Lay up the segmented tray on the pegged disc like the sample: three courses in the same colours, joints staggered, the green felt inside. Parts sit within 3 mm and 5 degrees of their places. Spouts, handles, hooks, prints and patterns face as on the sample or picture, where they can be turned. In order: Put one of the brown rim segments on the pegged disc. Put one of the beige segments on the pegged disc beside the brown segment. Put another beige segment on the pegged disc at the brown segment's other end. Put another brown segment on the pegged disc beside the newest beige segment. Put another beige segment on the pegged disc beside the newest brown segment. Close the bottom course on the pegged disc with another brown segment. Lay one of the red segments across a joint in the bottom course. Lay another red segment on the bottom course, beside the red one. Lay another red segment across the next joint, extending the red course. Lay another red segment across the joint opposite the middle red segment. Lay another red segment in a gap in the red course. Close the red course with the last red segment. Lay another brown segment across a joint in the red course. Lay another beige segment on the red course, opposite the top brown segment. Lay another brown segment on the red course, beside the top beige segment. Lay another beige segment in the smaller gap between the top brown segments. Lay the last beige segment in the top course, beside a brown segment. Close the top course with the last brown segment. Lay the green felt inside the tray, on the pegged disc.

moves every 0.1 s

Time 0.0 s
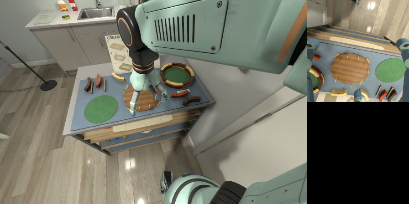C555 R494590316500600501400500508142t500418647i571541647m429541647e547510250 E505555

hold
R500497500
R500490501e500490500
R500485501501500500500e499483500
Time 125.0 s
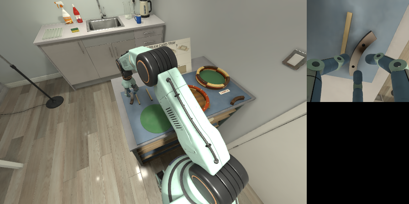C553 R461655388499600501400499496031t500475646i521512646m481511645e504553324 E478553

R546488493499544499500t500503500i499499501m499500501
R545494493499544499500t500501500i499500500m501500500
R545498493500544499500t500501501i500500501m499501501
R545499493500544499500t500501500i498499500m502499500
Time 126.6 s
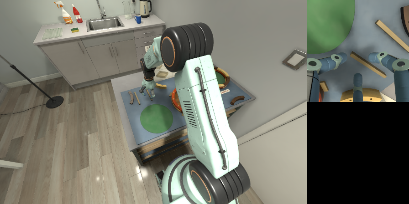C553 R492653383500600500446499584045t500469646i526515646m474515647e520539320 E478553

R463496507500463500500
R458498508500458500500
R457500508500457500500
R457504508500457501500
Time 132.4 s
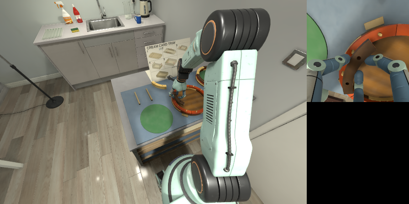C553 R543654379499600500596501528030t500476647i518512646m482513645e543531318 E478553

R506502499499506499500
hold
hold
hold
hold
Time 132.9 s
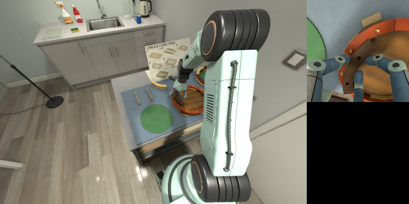C553 R544654379500600500597500525030t500476647i518512646m482513645e544531318 E478553

R496502497501501500500
R491503493
R491503493
R494503496
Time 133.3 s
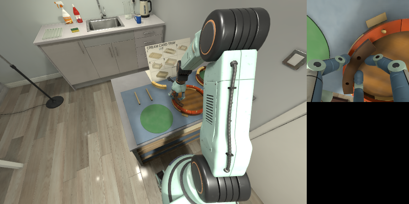C553 R542655377500600501597500524030t500476647i518512646m482513645e543531317 E478553

R498504498
R500504499
R500505500
R500506500
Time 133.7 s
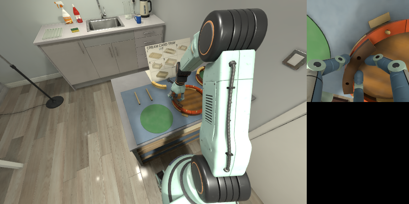C553 R541657377500600500597500524030t500476647i518512646m482513645e542531318 E478553

R499508500
R499509499
R499507500
hold
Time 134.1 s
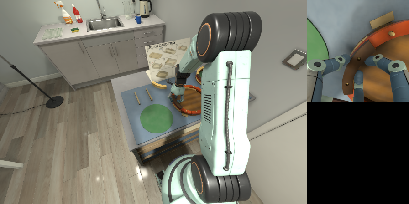C553 R541661376500600500597500524029t500476647i518513646m482513645e542533320 E478553

R500500500
hold
Rt500504499m501497500
R500499500t500499499i503499500m497499500
R500498500t500492500i510503501m490503501
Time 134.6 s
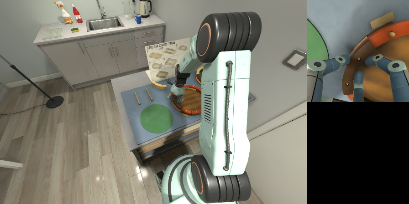C553 R541660377500600500597500524029t500476647i518513646m482512646e542533320 E478553

R500493500t500487500i514506501m486506501
R499486500i514506501m486506501
R499474501t500493500i509504500
R497465505500497500500i504502500m497502500
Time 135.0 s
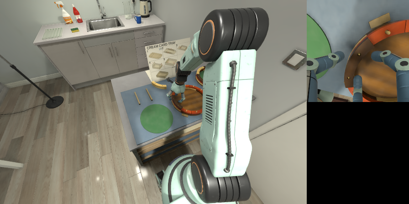C553 R541654377500600501597500524058t500463647i532519647m468518647e542530316 E478553

R485471523500485500500t500499500i501500500
R472484543500473500500
R465494554499467500500
R464499556500465500500
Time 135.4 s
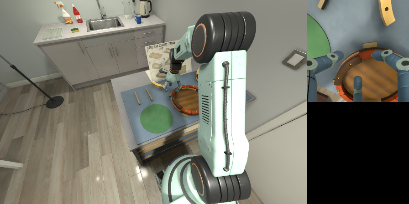C553 R530645392500600500583500555060t500462647i533519647m467519647e538535321 E478553

R465504554501465500500
R466508552501466501500
R471516544501472501500
R478522533501479501500
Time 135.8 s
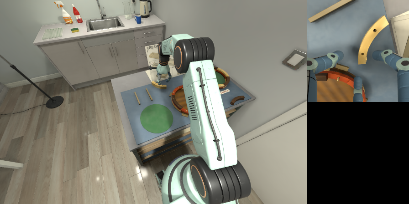C553 R516648414500600500548500588060t500462647i533519647m467519647e531554335 E478553

R488520519501488501500
R496516508501495500500
R499509502
hold
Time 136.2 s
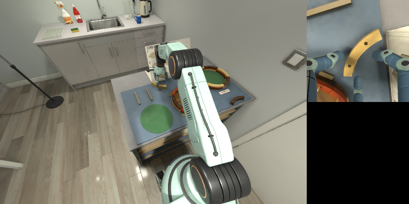C553 R513655419500600500537500593060t500462647i533519647m467519647e529564340 E478553

hold
hold
R500509501500503500500t500505500i495498500m504497500
R499517501500504500500
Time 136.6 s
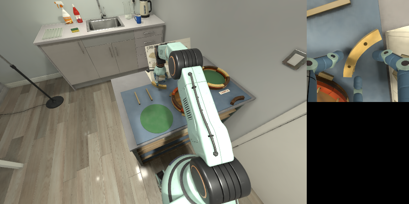C553 R513656420500600500538500593060t500462647i533519647m467519647e529564340 E478553

R499518501500503500500t500502500i498499500m502499500
R499513501t500503499i495497499m505497499
R500508500t500501500i499499500m501500500
R500503498t500503499i496497499m504498499
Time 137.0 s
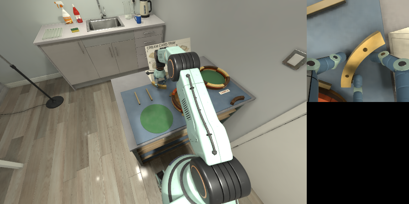C553 R512663420500600500541500591048t500468646i527516646m472516646e528568341 E478553

Rt500500501i501500500m500500501
hold
Rm499500500
hold
Rt500506500i495498501m505497500
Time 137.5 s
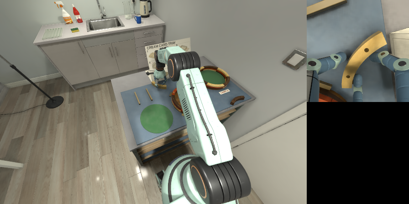C553 R512663420500600500541500591048t500468647i528516646m473516646e528567341 E478553

Ri492495500m504498500
Rt500506499i496498500m504498500
Rt500506500i495497500m505497500
Rt500502499i498499499m502499499
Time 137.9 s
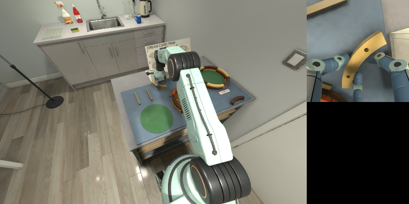C553 R512663420500600500541500591035t500475647i522513647m478513647e528567341 E478553

Rt500502499i497498499m502498499
hold
R500495500t500504499i497498499m503498499
R501489500500499500500
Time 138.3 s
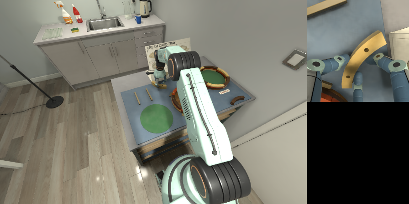C553 R512661420500600500541500591033t500475647i520512646m479513646e528567341 E478553

R510482497500492500500
R522478493500482500500
R537481488500471501500
R547488485500463501500
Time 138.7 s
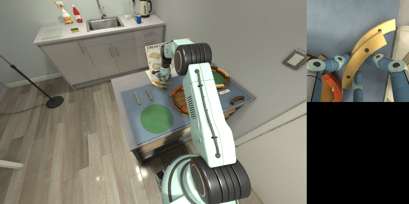C553 R522654417500600500517500599032t500475647i519513646m480513646e534558338 E478553

R553493483500458500500
R553497483500456500500
R553499483500456500500
R554499483500456500500
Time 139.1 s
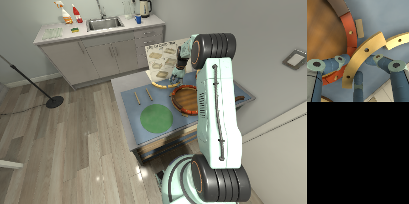C553 R545652409499600500453499588032t500475647i519513646m480513646e545548333 E478553

R553500483500457499500
R552501483500457499500
R552500483500457500500
R553500483500457500500
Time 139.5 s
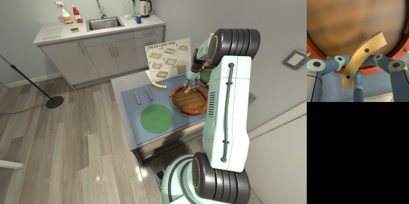C553 R572652400499600500406499534032t500475647i519513646m480513646e556544330 E478553

R552500483501457500500
R550501484501458500500
R545502486500463499500
R535503488500471499500
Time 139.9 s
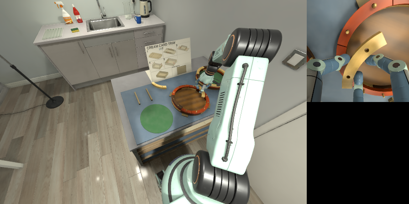C553 R592653394499600500403499476032t500475647i519513646m480513646e566543327 E478553

R524504492500479499500
R514504496500488500500
R506503498500495500500
hold
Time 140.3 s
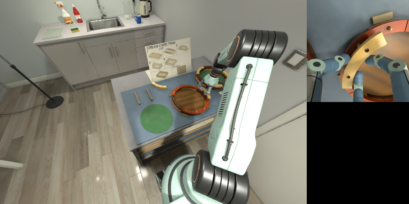C553 R598654392499600500408499461032t500475647i519513646m480513646e570544326 E478553

hold
hold
hold
R502502505
R503503509500499499500
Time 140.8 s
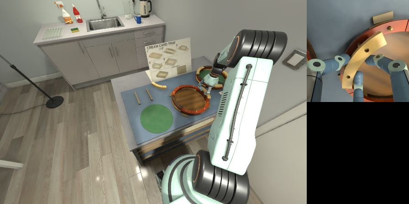C553 R598655393500600500408500462032t500475647i519513646m480513646e570544327 E478553

R503504508
R502503505
R502504502
R501504501
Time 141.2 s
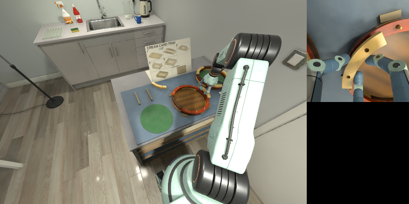C553 R599656395500600500408500461032t500475647i519513646m480513646e571547329 E478553

R500505500
R500505500
R500508500
R501509500
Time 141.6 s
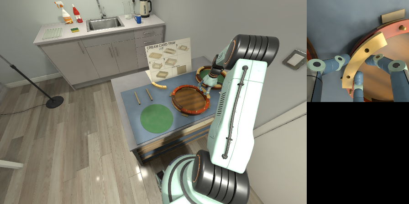C553 R599659395500600500408500461031t500475647i519513646m480513646e571548330 E478553

R501506500
hold
hold
Rm500498500
R500499500t500499500i503499500m498500500
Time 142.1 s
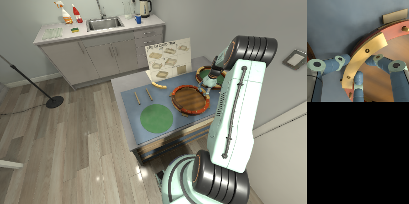C553 R599660395500600500408500461031t500476647i518513646m480513646e572549330 E478553

R500494500t500493500i508502501m493502501
R500486500t500489500i512504501m490504501
R501473500500501500500i511505500m490504500
R506464499500504500500m494503500
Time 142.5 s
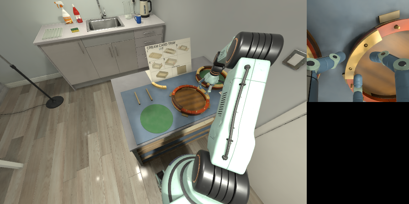C553 R599654395500600500408500461050t500466647i528516647m472516647e571546328 E478553

R528472496500519500500i503502500
R551484493500535500500
R562494491500543501500
R564497490500545500500i499500500
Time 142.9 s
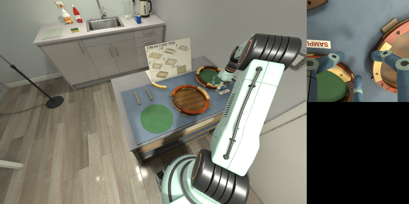C553 R618645392500600501400500506056t500465647i532518647m469518647e579546324 E478553

R563500490499544500500
R564503491499544500500
R562509491500543499500
R558516491500541499500
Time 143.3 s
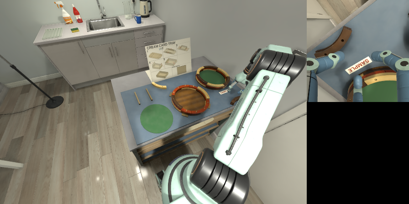C553 R649647388500600500431500572055t500465647i531518647m469518647e595557324 E478553

R544524493500532500500
R531530495500522499500
R516525498500512499500
R506517499
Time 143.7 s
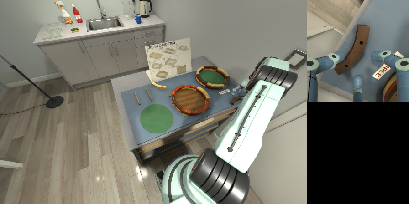C553 R661658386500600500454500589055t500465647i531518647m469518647e604572325 E478553

R501508500
R499503500
hold
hold
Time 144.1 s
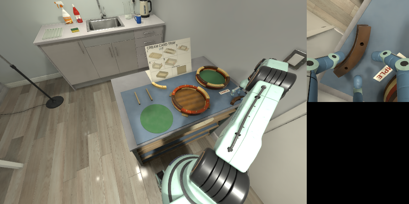C553 R661660386500600500454500589055t500465647i531518647m469518647e605573325 E478553

R501507500t500505500i496497500m504498500
R501514500
R501515500500501500500t500505500i496497500m504498500
R500510501t500501500i499499500m501499500
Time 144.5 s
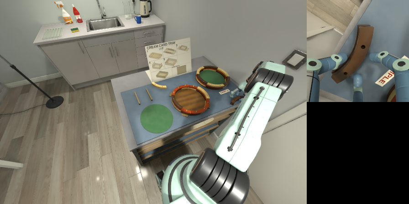C553 R661665386500600500455500589046t500470647i527515647m473516646e605575325 E478553

R500506500t500502499i497498499m503498499
Rt500502500i498499500m503499500
Ri497498499m503499499
hold
Rt500501500i498499500m502499500
Rt500502500i498499500m502499500
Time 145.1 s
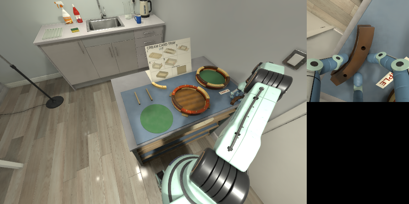C553 R661666386500600500455500589040t500472646i524514646m476514646e605576326 E478553

Rt500505500i497499501m503498501
Ri497498501
Rt500505500i497498500m503498500
Rt500504500i496497500m504497500
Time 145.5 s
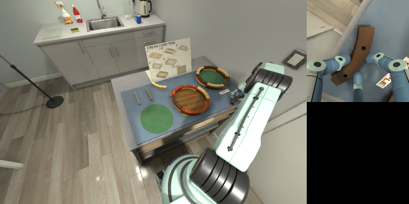C553 R661666386500600500455500589032t500477647i521512647m479512646e605576326 E478553

Rt500501500i499499500m500499500
Rt500501499i497498499m502499499
hold
R500495500t500504499i496498499m503498499
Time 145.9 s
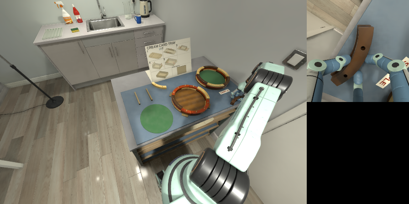C553 R661666386500600500455500589030t500477647i520511647m480512646e605576326 E478553

R499488501i497498499m502498500
R492479503500501500500
R482474507500503500500
R468475514500507500500
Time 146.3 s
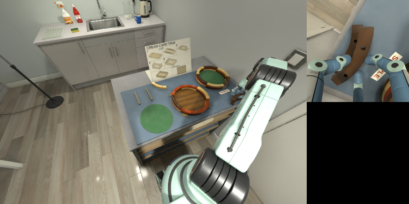C553 R657658387500600500457500590028t500478647i518511647m481512647e602570325 E478553

R455481519500509500500t500503499i499497499
R448489522500510500500
R446495523499511500500
R447499522499511501500
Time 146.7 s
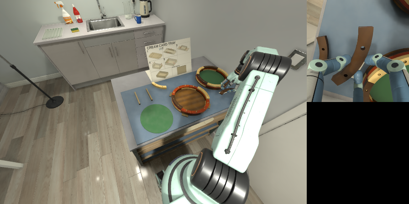C553 R636652396501600500471500596028t500478647i518511646m481512647e590560329 E478553

R446499522500511501500
R445500522500511500500
R446500523500511500500i500498500m500497499
R445500523500511500500
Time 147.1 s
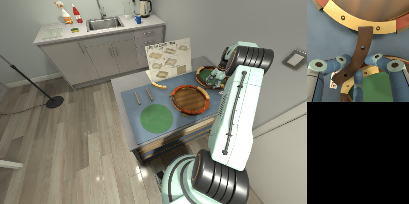C553 R612652406501600500488500599028t500478647i519511646m481511647e578558334 E478553

R447500522500510500500
R447501522500510501500
R449501522500511501500
R455502519500509501500
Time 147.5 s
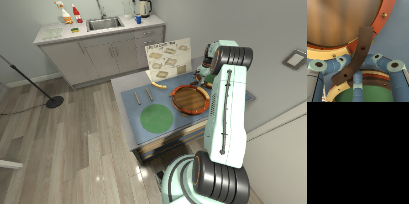C553 R591652415501600500502500600028t500477647i519511647m481511646e566560338 E478553

R464503515500507500500
R476504510500505500500
R486504505501503500500
R494503502
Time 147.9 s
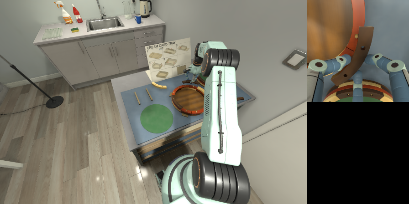C553 R577654421501600500512500599028t500477647i519511647m481511646e561563341 E478553

hold
R501500500500500501500
hold
hold
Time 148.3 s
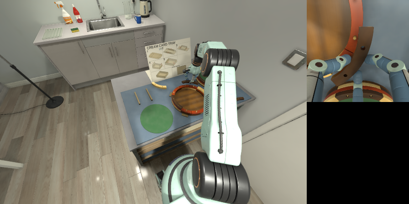C553 R576654421500600500512500599028t500477647i519511647m481511646e561563341 E478553

R499501494500501500500
R498503489
R498503490500501500500
R498503493499501500500
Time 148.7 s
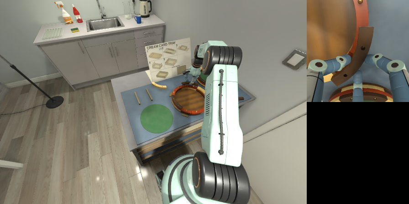C553 R576655418500600500514500599028t500477647i519511647m481511646e560560339 E478553

R499503497
R500504499
R500505500
R500506500
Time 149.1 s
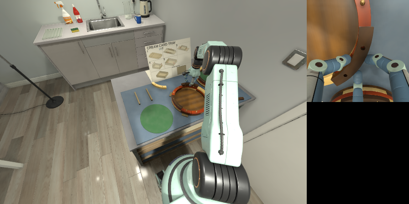C553 R575657417500600499514501599028t500477647i519511647m481511646e560560339 E478553

R500508500
R501509500
R500506500
R500502500
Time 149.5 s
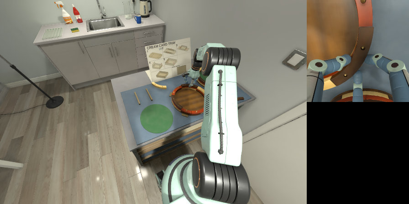C553 R576660417500600500514500599028t500477647i519511647m481511646e560562340 E478553

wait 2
Rt500503499m500499500
R500498500t500501500i500499500
R500494500t500499500i501501500m499501500
R499489501t500497500i503502500m497502500
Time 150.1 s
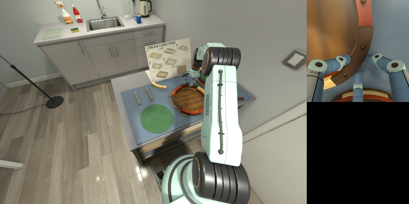C553 R576659417500600500514501599029t500477647i519511647m481511646e560561340 E478553

R492482501500501500500t500495500i505503500m495503500
R482478501500502500500t500485499i513507500m487507500
R465483502500505500500t500488499m489506500
R450491503500507500500
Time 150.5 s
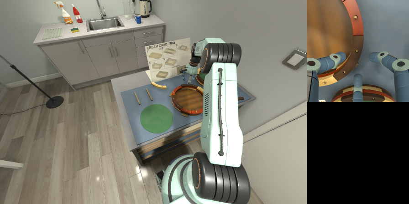C553 R567651418500600500518500598053t500464647i529517647m471517646e555557338 E478553

R443497503500507500500t500498500
R440499503500507500500
R440500503500507500500
R441501503500508500500
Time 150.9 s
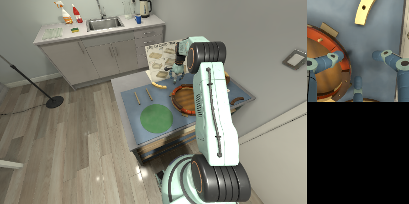C553 R545650419500600500528500596059t500462647i532519647m468519646e543557338 E478553

R442504504500508500500
R445508503500507500500
R454514502500505500500
R466518502500504501500
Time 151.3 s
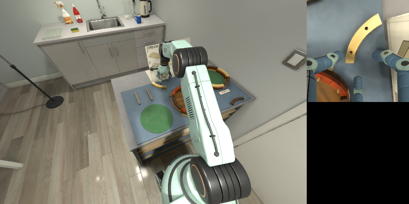C553 R518654420501600500539500592059t500462647i533519647m468519646e531563340 E478553

R481517501
R493513500500501501500
R499507500
hold
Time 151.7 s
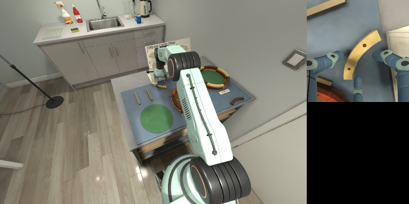C553 R512660420500600500541500591059t500462647i533519647m468519646e529567341 E478553

hold
R500507500t500505500i495497500m504497500
R501515501
R501515501
